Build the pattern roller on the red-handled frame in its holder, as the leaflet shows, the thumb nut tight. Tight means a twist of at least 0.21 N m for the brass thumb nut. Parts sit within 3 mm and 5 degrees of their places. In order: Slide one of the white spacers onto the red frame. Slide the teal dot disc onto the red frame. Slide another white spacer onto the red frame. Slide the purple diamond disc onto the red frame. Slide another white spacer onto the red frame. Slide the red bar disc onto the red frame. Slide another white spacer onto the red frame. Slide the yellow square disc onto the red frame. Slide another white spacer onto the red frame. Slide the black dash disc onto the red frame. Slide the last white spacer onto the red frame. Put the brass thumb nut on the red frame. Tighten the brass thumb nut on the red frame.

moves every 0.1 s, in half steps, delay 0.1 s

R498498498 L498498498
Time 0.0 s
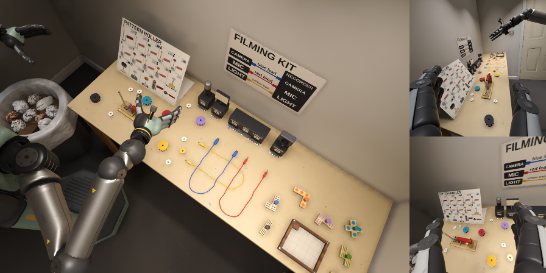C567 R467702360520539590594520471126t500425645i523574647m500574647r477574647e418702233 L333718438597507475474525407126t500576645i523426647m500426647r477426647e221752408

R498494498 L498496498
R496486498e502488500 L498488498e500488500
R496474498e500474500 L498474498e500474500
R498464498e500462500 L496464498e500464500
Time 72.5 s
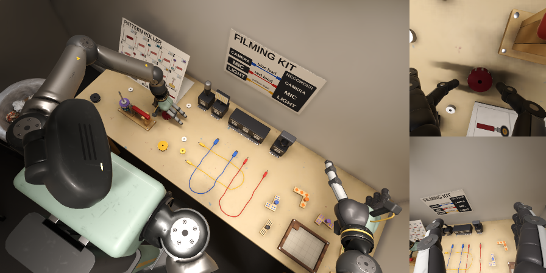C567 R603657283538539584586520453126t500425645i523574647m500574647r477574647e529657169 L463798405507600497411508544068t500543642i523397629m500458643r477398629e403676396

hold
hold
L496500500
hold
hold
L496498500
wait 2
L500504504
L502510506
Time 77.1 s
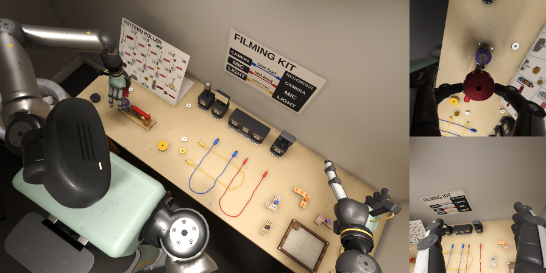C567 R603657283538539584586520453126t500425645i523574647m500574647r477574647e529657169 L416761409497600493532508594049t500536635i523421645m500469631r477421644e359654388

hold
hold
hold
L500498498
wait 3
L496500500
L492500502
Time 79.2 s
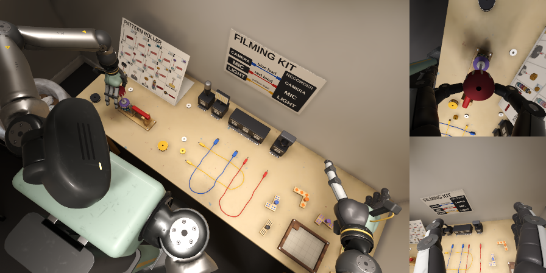C567 R603657283538539584586520453126t500425645i523574647m500574647r477574647e529657169 L410762412498600493532508594049t500536635i523421645m500469631r477421644e356655387

L498498498
hold
hold
hold
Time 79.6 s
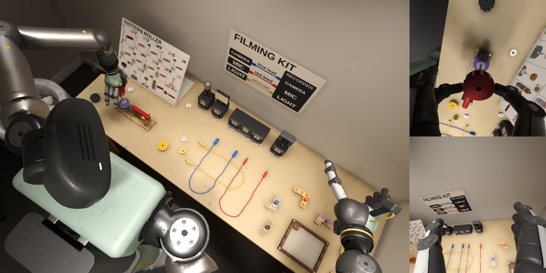C567 R603657283538539584586520453126t500425645i523574647m500574647r477574647e529657169 L410762412497600493532508594049t500536635i523421645m500469631r477421644e355655386

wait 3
L498492498
L500486498
L512490495
L525496489
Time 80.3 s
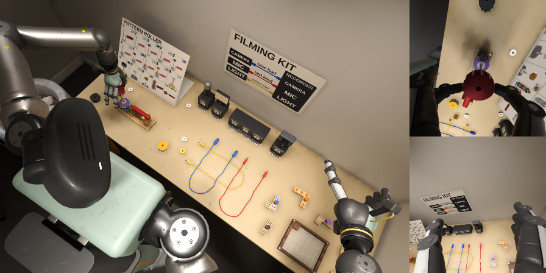C567 R603657283538539584586520453126t500425645i523574647m500574647r477574647e529657169 L410761412498600493532507594049t500536635i523421645m500469631r477421644e355655386

L529500487
L527500489
L518500491
L512500495
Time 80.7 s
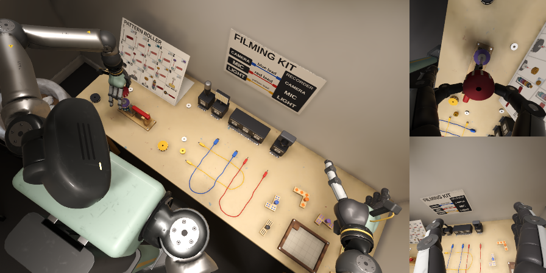C567 R603657283538539584586520452126t500425645i523574647m500574647r477574647e529657169 L416761410497600493532508594049t500536635i523421645m500469631r477421644e359655388

L504500496
hold
L498498498
hold
hold
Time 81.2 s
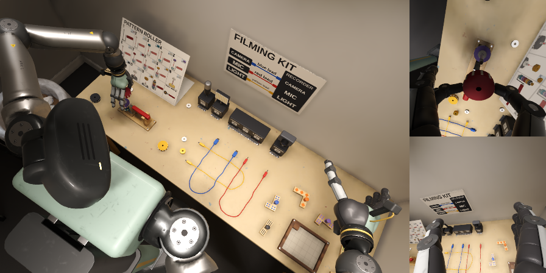C567 R603657283538539584586520453126t500425645i523574647m500574647r477574647e529657169 L418761409497600493532508594049t500536635i523421645m500469631r477421644e360655389

L492500502498500494500
L482500505497502488500
L468500507495502482500
L462502510495500480500
L468502509495498484500
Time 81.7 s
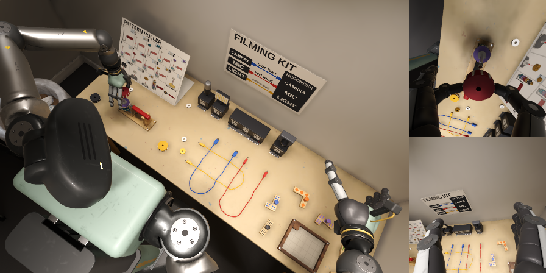C567 R603657283538539584586520453126t500425645i523574647m500574647r477574647e529657169 L415761410505599490533507594049t500536635i523421645m500469631r477421644e353656386

L480500505496500490500e471518483
L492498502498500494500e482514489
hold
hold
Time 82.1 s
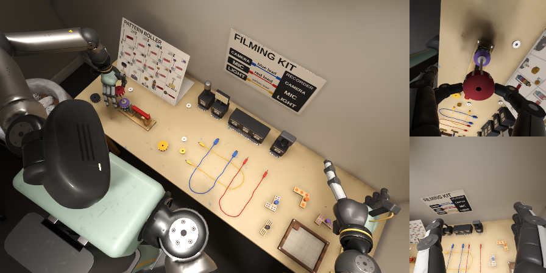C567 R602657283538539584586520453126t500425645i523574647m500574647r477574647e529658169 L410762412514598488534507594049t500536635i523421645m500469631r477421644e346660381

hold
hold
hold
L498502500
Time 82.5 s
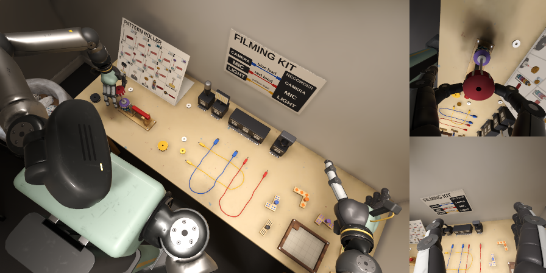C567 R603657283538539584586520453126t500425645i523574647m500574647r477574647e529658169 L411761412514598488533507594049t500536635i523421645m500469631r477421644e346660381

L500506500
L500508498
L498510498
L498498498
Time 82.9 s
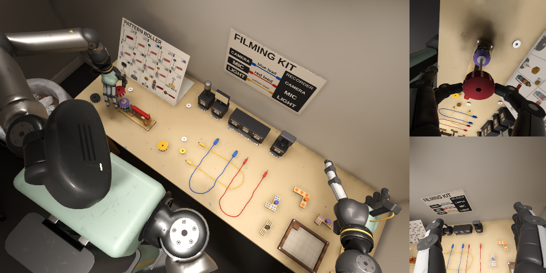C567 R603657283538539584586520453126t500425645i523574647m500574647r477574647e529658169 L411762412514598488533507594049t500535634i523421645m500469631r477421644e347660381

hold
hold
hold
hold
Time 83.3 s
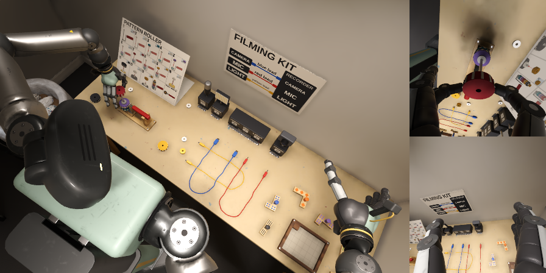C567 R603657283538539584586520453126t500425645i523574647m500574647r477574647e529658169 L411762412514598488533507594049t500535634i523421645m500469631r477421644e346660381

hold
L500492498
L502486498
L514488493
L527496489
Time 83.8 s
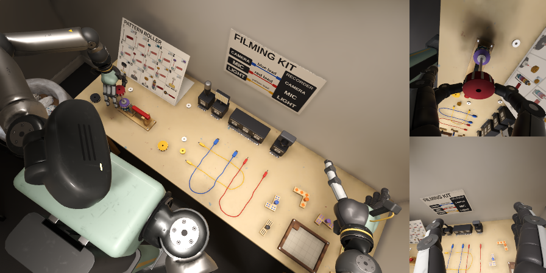C567 R603657283538539584586520453126t500425645i523574647m500574647r477574647e529658169 L411761411514598488533507594049t500535635i523421645m500469631r477421644e346660381

L529502487
L527502489
L518500491
L512500493
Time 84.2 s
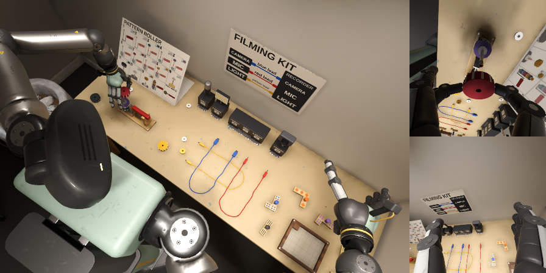C567 R603657283538539584586520452126t500425645i523574647m500574647r477574647e529658169 L417761409514598488533507594049t500535635i523421645m500469631r477421644e349660383

L506498496
L502498498
hold
hold
hold
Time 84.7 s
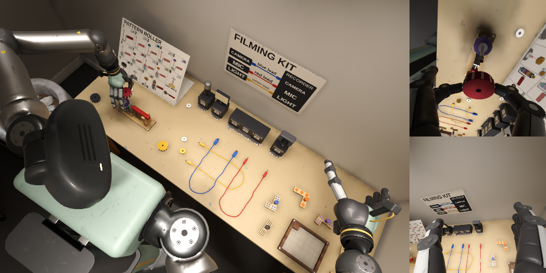C567 R603657283538539584586520453126t500425645i523574647m500574647r477574647e529658169 L419761409514598488533507594049t500535635i523421645m500469631r477421644e351660384

L498498498498500496500
L496496500496500490500
L494496500495500482500
L494494500493500480500
L494496500493500482500
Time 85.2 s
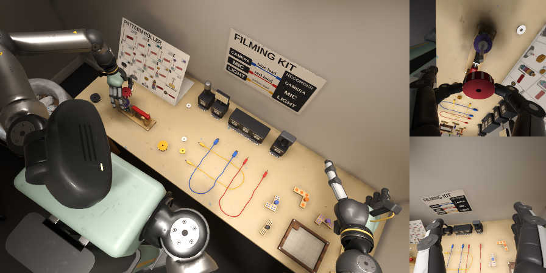C567 R603657283538539584586520453126t500425645i523574647m500574647r477574647e529658169 L419761409521597485534507594049t500535635i523421645m500469631r477421644e347661382

L496498500497500488500
L498498500498500494500
hold
L500498498
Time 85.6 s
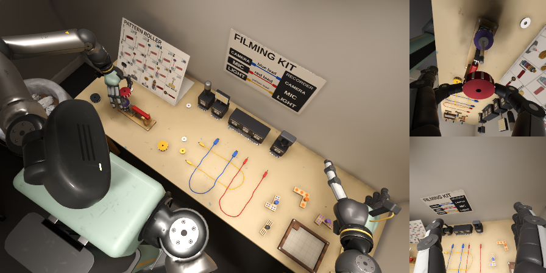C567 R602657283538539584586520453126t500425645i523574647m500574647r477574647e529658169 L418760409530594482535507594049t500535635i523421645m500469631r477421644e344662379

hold
hold
hold
L490500502
L482500505502500502500
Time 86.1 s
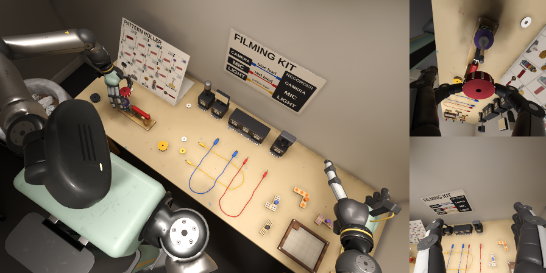C567 R603657283538539584586520453126t500425645i523574647m500574647r477574647e529658169 L418760409530594482535507594049t500535635i523421645m500469631r477421644e344662379

L470502507502500504500
L466502508504502504500
L470502507
L480502505502500502500
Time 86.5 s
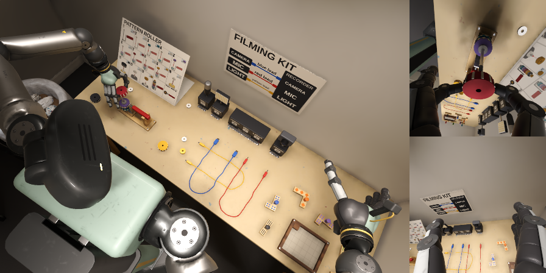C567 R603657283538539584586520453126t500425645i523574647m500574647r477574647e529658169 L413761411528594483535506594049t500535635i523421645m500469631r477421644e342662378

L490500502
hold
hold
hold
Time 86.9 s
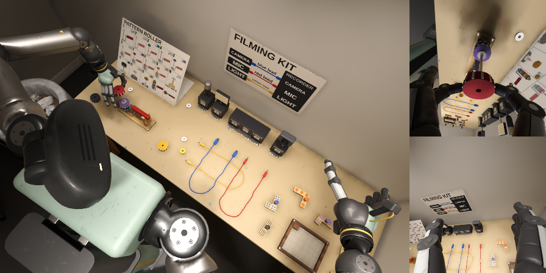C567 R603657283538539584586520453126t500425645i523574647m500574647r477574647e529658169 L410761412527595484535506594049t500535635i523421645m500469631r477421644e341663377

hold
L498504498
L498508498
L498510498
L500508500
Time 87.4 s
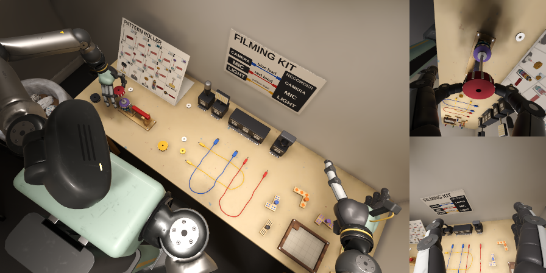C567 R603657283538539584586520453126t500425645i523574647m500574647r477574647e529658169 L410762412527595484535506594049t500535635i523421645m500469631r477421644e341663377

L498498498
hold
hold
L500500500
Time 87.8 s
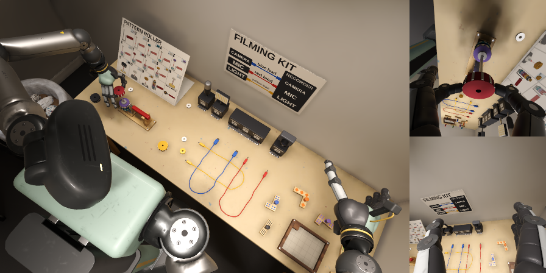C567 R603657283538539584586520453126t500425645i523574647m500574647r477574647e529658169 L410763411527595484535506594049t500535634i523421645m500469631r477421644e341663377

hold
hold
L498498498
L498492498
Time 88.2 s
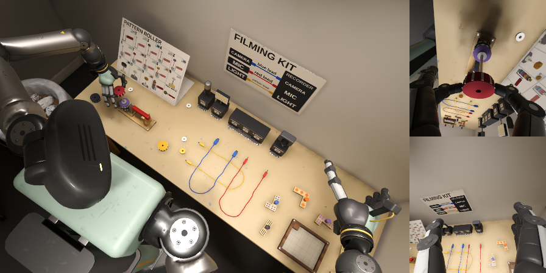C567 R603657283538539584586520453126t500425645i523574647m500574647r477574647e529658169 L410763412527595484535506594049t500535634i523421645m500469631r477421644e341663378

L502486498
L514488495
L527496489
L531500487
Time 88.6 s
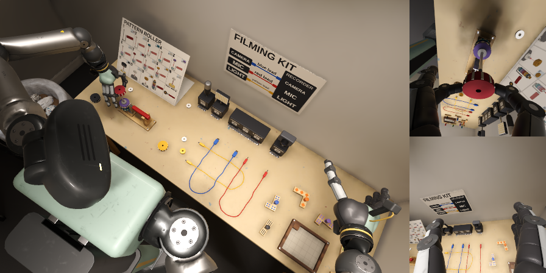C567 R602657283538539584586520453126t500425645i523574647m500574647r477574647e529658169 L412761411527595484535506594049t500535634i523421645m500469631r477421644e341663378

L527500489
L518498493
L512498495
L506498496500498500500
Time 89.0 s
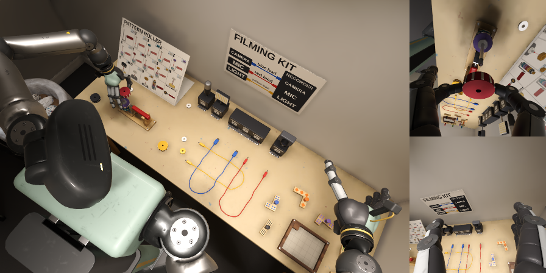C567 R603657283538539584586520453126t500425645i523574647m500574647r477574647e529658169 L418761409527595484535506594049t500535634i523421645m500469631r477421644e344662380

L502500496
L500500498500500500500
hold
L498498498
